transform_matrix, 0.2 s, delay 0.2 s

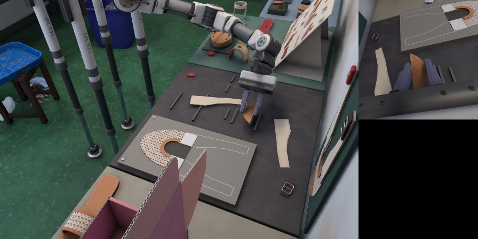R 832 -92 844, 17 -78 -60, -98 -21 0, 31. Base. Camera 1099 -760 1485, -46 55 -69, 80 60 -5
matrix: 0.130 -0.977 0.168 0.832 -0.589 -0.212 -0.780 -0.092 0.798 0.003 -0.603 0.844; gripper: 0.031
base: 0.000 0.000 0.000

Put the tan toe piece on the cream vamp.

matrix: 0.130 -0.977 0.166 0.766 -0.588 -0.211 -0.781 -0.167 0.798 0.004 -0.602 0.852; gripper: 0.026
